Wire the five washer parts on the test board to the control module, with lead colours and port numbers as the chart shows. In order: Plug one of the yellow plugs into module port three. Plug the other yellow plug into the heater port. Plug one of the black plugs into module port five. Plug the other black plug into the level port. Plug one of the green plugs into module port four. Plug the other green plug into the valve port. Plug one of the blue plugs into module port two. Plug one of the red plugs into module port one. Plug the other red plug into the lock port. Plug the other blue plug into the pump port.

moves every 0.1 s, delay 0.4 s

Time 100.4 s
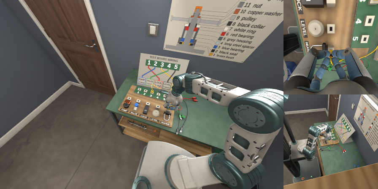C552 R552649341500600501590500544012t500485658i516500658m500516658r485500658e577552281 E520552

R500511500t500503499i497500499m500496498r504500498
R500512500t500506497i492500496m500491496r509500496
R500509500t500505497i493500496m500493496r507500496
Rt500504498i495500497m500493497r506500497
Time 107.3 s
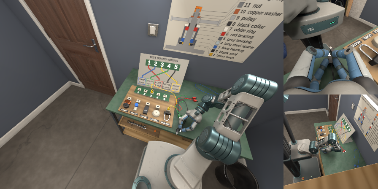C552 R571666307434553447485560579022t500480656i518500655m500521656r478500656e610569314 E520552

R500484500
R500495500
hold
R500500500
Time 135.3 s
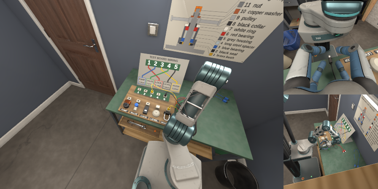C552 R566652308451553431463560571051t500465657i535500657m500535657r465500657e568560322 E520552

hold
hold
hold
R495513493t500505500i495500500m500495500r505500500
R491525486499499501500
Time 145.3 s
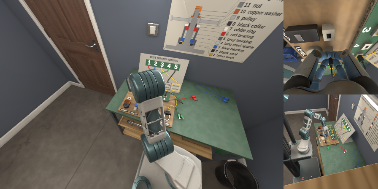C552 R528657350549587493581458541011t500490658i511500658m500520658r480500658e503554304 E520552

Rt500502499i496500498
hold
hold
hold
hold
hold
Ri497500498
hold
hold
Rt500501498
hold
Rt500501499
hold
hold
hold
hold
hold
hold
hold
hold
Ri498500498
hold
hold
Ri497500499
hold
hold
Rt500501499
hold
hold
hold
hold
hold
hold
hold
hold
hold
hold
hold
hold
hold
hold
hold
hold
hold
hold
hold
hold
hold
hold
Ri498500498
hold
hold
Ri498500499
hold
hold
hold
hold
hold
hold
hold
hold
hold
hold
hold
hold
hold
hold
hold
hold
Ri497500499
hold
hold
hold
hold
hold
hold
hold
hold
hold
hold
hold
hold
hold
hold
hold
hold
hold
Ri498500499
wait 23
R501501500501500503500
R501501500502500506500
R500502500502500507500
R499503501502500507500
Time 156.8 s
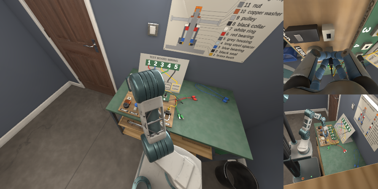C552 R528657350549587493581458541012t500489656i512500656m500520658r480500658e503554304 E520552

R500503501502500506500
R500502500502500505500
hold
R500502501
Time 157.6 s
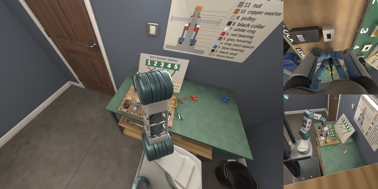C552 R528657350538593497586466539012t500489656i512500656m500520658r480500658e508551299 E520552

hold
hold
hold
hold
hold
hold
hold
hold
hold
hold
hold
hold
hold
hold
Rt500501500
hold
hold
Rt500501499
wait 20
R499502501
hold
R499503501
R499503501
R500503501
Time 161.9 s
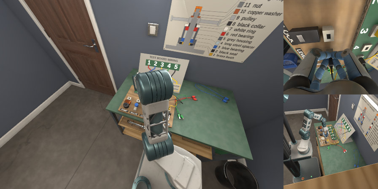C552 R528658350538593497586466539012t500489656i512500656m500520658r480500658e508551300 E520552

R500502500t500496500i503500500m500497498r503500498
R500501500t500488501i512500501m500502499r498500499
Rt500483501i517500501m500506499r495500499
R501499500500499502500m500506500r494500500
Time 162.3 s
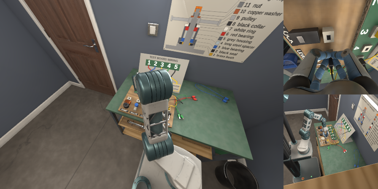C552 R527658350538593497586466539012t500489656i512500656m500520658r480500658e508551300 E520552

R504494499501499506500m500505500r495500500
R507490498501499510500t500498500i503500500r497500500
R508489497500498512500t500501500m500501500r499500500
R507489498500498513500i499500500
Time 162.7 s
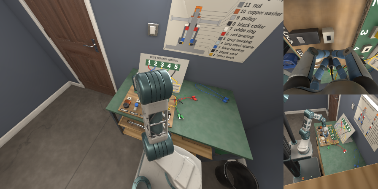C552 R527658350537593497586466539025t500479657i520500657m500522657r478500657e508551300 E520552

R507489498501498513500m500499500r501500500
R508489498501498513500
R508489497500498513500i499500500
R507490498500499513500t500505500i495500500m500495500r505500500e510498492
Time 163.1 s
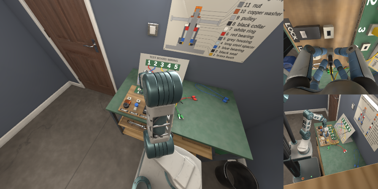C552 R529655350526597499588477541036t500472657i528500657m500527657r473500657e514548295 E520552

R504494499500499508500t500511500i489500500m500489500r511500500e505499496
R501499499500500503500t500511500i489500500m500489500r511500500e502499500
R500502500t500511500i488500500m500489500r511500500
R501503500t500505498i492500497m500493497r508500497
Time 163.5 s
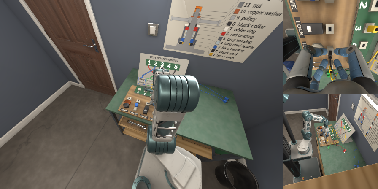C552 R531650349507600500590493543034t500473657i527500657m500526657r474500657e521545289 E520552

R500504500t500504500i496500500m500496500r504500500
R500506500t500505497i492500496m500492496r508500496
R500507500t500511494i483500490m500483490r517500490
R500509500t500501500i498500499m500499499r502500499
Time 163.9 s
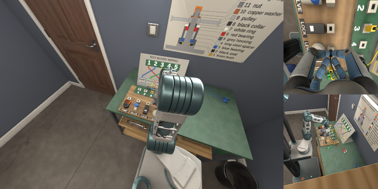C552 R532649348500600501590500544013t500484657i517500657m500516657r484500657e522545288 E520552

R500510500t500504498i492500496m500492496r508500496
R500511500t500509496i485500492m500485492r515500492
Rt500511493i482500489m500482489r519500489
hold
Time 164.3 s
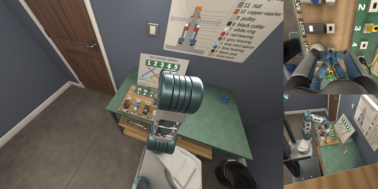C552 R532651349500600501590500544004t500488656i512500656m500511656r489500656e522545289 E520552

R500504500t500511494
R501500500i483500490m500483490r518500490
R501498500t500503497i492500494m500492494r508500494
R501496500t500488501i509500500m500510500r490500500
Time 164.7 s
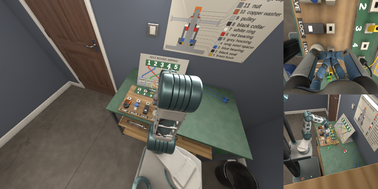C552 R532652349500600501590500544004t500488656i512500656m500511656r489500656e523546290 E520552

R501495500t500484500i521500501m500522501r478500501
R500494500t500478502i524500502m500524502r476500502
R499496500i517500502m500517502r483500502
R499497500
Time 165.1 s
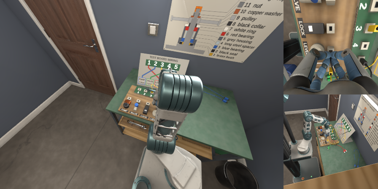C552 R532652348500600500590500544004t500488655i512500656m500511656r489500656e523545289 E520552

hold
hold
hold
hold
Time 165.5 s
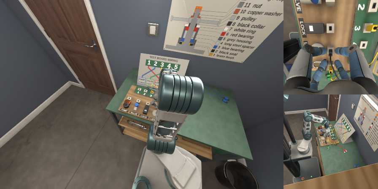C552 R532650348500600501590500544045t500468657i532500657m500532657r468500657e522545288 E520552

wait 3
R500480499
R503460499500501501500
R514455497501505503500
R528463495501510506500
R541478491502516509500
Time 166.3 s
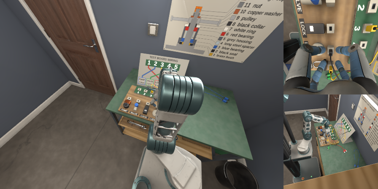C552 R532649348500600500590500544050t500465657i534500657m500534657r466500657e522545288 E520552

R548492487503520512500
R548499484505522513500
R545501483507522512500
R541501482509521510500
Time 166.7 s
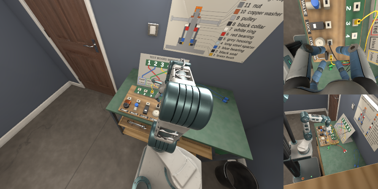C552 R540632347494600503594505534050t500465657i534500657m500534657r466500657e523544280 E520552

R539500482510521509500
R537501482511521508500
R534506482511521507500
R527525485509517505500
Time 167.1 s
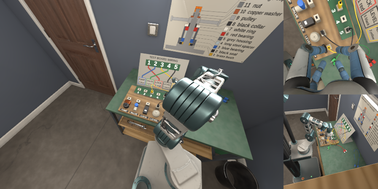C552 R559631340480597516598520504050t500465657i534500657m500534657r466500657e528545281 E520552

R520543489507512503500e531498502
R511546493504507501500e532501495
R503538494501504500500e524506494
R502522498e510505498
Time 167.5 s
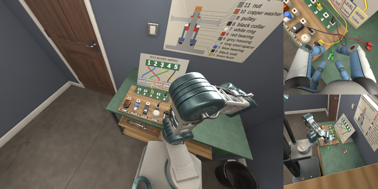C552 R574633334478589539592532479050t500465657i534500657m500534657r466500657e532545286 E520552

Re501502499
hold
R499500500500500499500
hold
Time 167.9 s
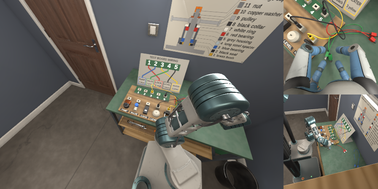C552 R579650331479586546589537472050t500465657i534500657m500534657r466500657e545546285 E520552

R500500500
hold
hold
R501511498502494501500t500509500i495500500m500495500r505500500
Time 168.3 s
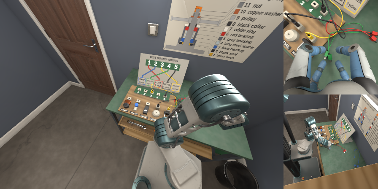C552 R579651331480587546589535472050t500465657i534500657m500534657r466500657e545546285 E520552

R502522496503487502500
R503527495504486503500t500504500i495500500r505500500
R502527496504487502500t500503500i495500500m500495500r505500500
R500524498502492501500t500500501i499500500m500499500r501500500
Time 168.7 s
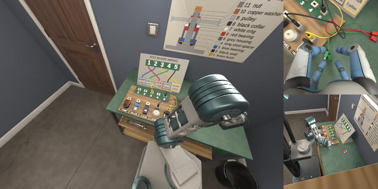C552 R579651331480586546590535473050t500465657i534500657m500534657r466500657e545546285 E520552

R501520499t500504499i495500498m500495498r505500498
R500512499t500504500i495500500m500496500r505500500
R500504499t500512500i489500500m500489500r511500500
R501500499i490500501r510500501
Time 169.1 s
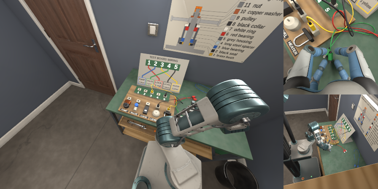C552 R579663329468583546592540493037t500473657i528500657m500529657r472500657e561551286 E520552

R501500499t500510500i489500500m500490500r511500500
R502502499t500502498i499500499m500499499r501500499
Rt500505496i496500496m500495496r506500495
R501503499t500508495i491500494m500490494r511500493
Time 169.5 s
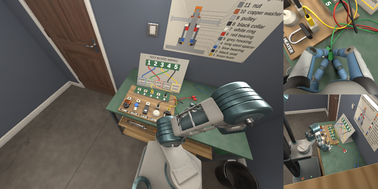C552 R579667329467583545592540494023t500480658i522500657m500522657r479500657e566554287 E520552

R501502499
Rr509500496
R501501499i493500497
R503499498500502499500r510500495
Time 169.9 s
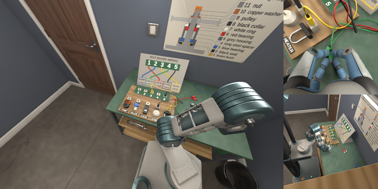C552 R580667329467583545591540494020t500481657i519500657m500520657r481500657e567554286 E520552

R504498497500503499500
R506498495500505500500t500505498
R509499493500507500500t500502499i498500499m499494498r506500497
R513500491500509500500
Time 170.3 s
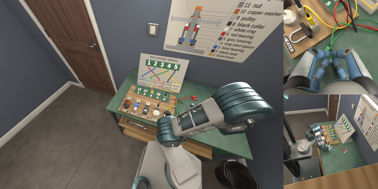C552 R580667328467583545591540493016t500484656i517500656m500519656r481500657e567554286 E520552

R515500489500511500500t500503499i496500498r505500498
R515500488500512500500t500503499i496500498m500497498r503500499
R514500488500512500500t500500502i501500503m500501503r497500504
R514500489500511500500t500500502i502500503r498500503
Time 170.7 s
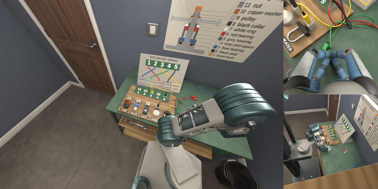C552 R583666326471583548591540486011t500486656i515500655m500515655r486500655e566553285 E520552

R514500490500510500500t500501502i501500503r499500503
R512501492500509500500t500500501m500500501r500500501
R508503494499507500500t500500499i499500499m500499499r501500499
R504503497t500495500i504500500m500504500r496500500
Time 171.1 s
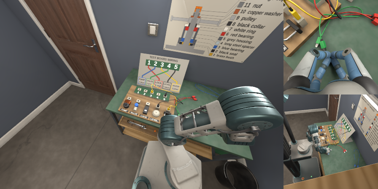C552 R591666320481583553586540468009t500486657i514500656m500514656r486500656e568553281 E520552

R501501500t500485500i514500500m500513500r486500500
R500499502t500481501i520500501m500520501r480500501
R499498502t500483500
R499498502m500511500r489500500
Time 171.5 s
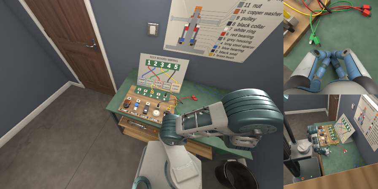C552 R594667318486583554583540460008t500487657i514500657m500514657r486500657e569553279 E520552

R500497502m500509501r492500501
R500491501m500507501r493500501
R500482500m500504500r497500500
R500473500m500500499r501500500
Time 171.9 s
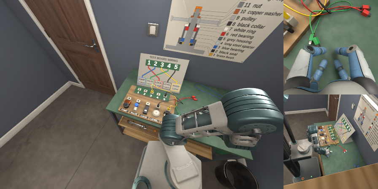C552 R594666318486583554583540460043t500468658i532500658m500529657r470500657e568553280 E520552

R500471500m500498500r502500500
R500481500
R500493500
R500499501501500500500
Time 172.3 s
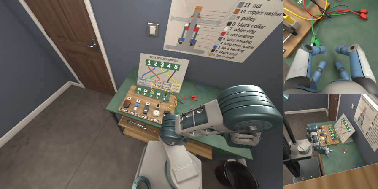C552 R594661319487583554583539460052t500465657i534500658m500537658r463500658e565551280 E520552

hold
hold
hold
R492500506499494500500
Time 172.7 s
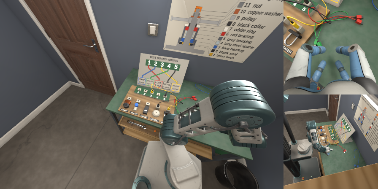C552 R594654319487583554583539460050t500465657i534500658m500535658r465500658e558548282 E520552

R482500514499487500500
R474500520499482500500
R472500522500480500500
R474500521501482500500
R479501517501485500500
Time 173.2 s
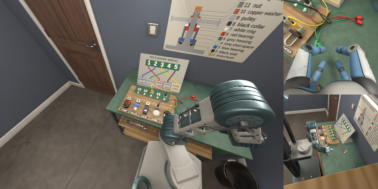C552 R593654320485583554584539462050t500465657i534500658m500535658r465500658e558548282 E520552

R488500509501491501500
R496500503
hold
hold
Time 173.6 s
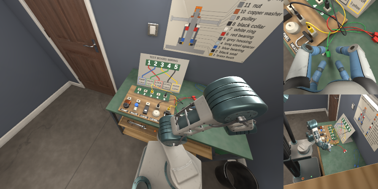C552 R581654328471583547591539486050t500465657i534500658m500535658r465500658e556548285 E520552

hold
hold
hold
hold
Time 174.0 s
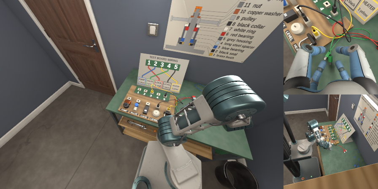C552 R578654331467583545591540494050t500465657i534500658m500535658r465500658e557548287 E520552

hold
R501507498500497500500t500505500i494500500m500494500r505500500
R503515496500495500500e512508499
R504518495r505500500
R503518494t500505500i496500500m500495500r505500500
R503519496t500502499i496500498m500496498r504500498
R501519499t500503499i494500498m500494498r506500498
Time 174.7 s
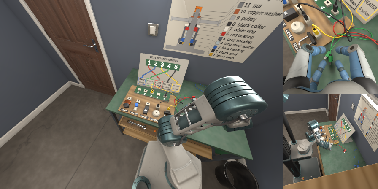C552 R578656330466583545592540496046t500467657i532500658m500532658r467500658e558549287 E520552

R499512503t500501499i496500498m500497498r503500498
R498503506t500499500i501500500m500501500r499500500
R497499507t500498501i505500501m500505501r496500501
R497499508r496500502
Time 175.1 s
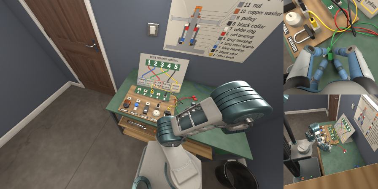C552 R579664328465582544592540498035t500472657i527500657m500526657r473500657e565553286 E520552

R496499507
R496499506t500505500i496500501m500496501r504500501
Rt500512500i489500501m500490501r512500500
Rt500512500m500489500r512500500
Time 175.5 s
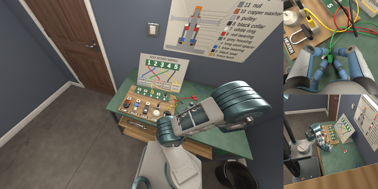C552 R578666331465583544592540498037t500471657i528500657m500528657r472500657e567554288 E520552

R501501499t500502500i497500499m500497499r504500499
Rt500502498i495500496m500494496r506500496
R501501499t500503497i492500495m500489494r510500494
R501501499t500505497m500489495
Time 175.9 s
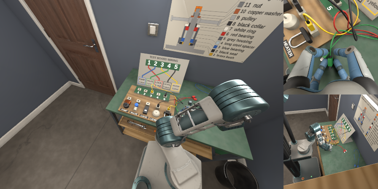C552 R577666333465583544592540498026t500478658i523500658m500523658r477500658e566554289 E520552

Rr509500496
R501500499t500502499i496500499m500490496r510500496
Ri497500499
R500499500
